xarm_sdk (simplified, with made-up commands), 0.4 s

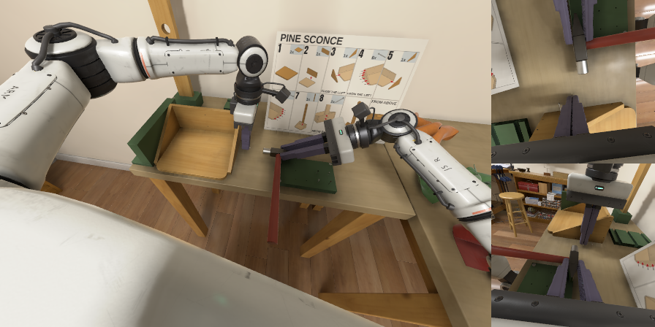R 496 28 41, -15 85 -50, 98 18 0, 20. L 502 156 23, 0 3 -100, -99 -16 0, 1. Base. Head 20 52. Camera 141 26 415, 58 21 -79, 34 -94 0
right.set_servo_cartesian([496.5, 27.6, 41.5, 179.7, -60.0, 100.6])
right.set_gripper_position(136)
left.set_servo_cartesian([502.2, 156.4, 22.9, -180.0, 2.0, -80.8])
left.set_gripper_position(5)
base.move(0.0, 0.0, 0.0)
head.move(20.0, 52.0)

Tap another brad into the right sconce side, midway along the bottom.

right.set_servo_cartesian([492.4, 61.2, 42.0, 180.7, -59.9, 99.2])
right.set_gripper_position(0)
left.set_servo_cartesian([476.6, 160.9, 17.9, -180.0, 2.0, -80.8])
left.set_gripper_position(0)
base.move(0.0, 0.1, 0.0)
head.move(19.9, 52.0)
